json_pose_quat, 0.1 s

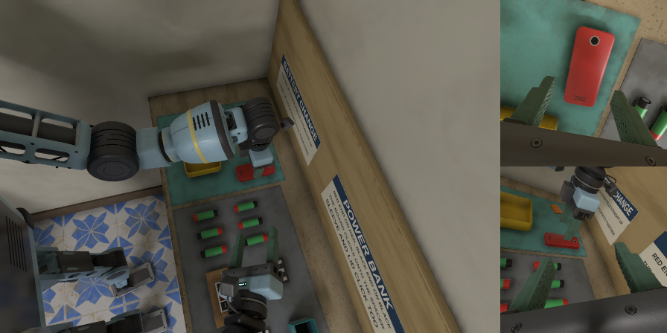R 483 -85 178, 50 82 -27, 74 -25 62, 70. L 576 123 62, 0 0 -100, -11 -99 0, 66. Base. Camera 382 -185 797, 22 37 -90, 92 -39 7
{"right": {"position": [0.483, -0.085, 0.178], "rotation": [0.097, -0.519, -0.603, -0.598], "gripper": 0.070}, "left": {"position": [0.576, 0.123, 0.062], "rotation": [0.002, -0.998, 0.056, 0.000], "gripper": 0.066}, "base": [0.000, 0.000, 0.000]}

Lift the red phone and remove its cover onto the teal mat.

{"right": {"position": [0.494, -0.066, 0.185], "rotation": [0.101, -0.566, -0.488, -0.656]}, "left": {"position": [0.576, 0.123, 0.052], "rotation": [0.001, -0.998, 0.056, 0.000]}}
